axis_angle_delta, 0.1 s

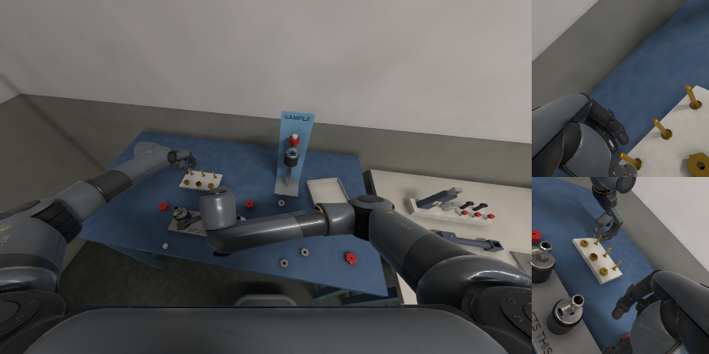R 405 147 157, 0 0 -100, 96 27 0, 20, tips 17 21 123, 26 71 125, 6 44 75, -13 40 67. L 677 364 57, 0 0 -100, -94 33 0, 24, tips 17 -26 123, 25 -67 125, 6 -67 124, -13 -40 67. Base. Head 0 52. Camera 126 0 696, 62 0 -79, 0 -100 0

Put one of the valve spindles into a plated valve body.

right position: 0.0 0.0 0.0; gripper: 2.0; thumb: 0.0 0.0 0.0; index: 0.0 0.0 0.0; middle: 0.0 0.0 0.0; ring: 0.0 0.0 0.0
left position: 0.0 0.0 -0.2; rotation: 0.41 -0.80 0.45 0.1; gripper: 2.5; thumb: 0.0 0.1 0.0; index: 0.0 0.0 0.0; middle: 0.0 0.0 0.0; ring: 0.0 0.0 0.0
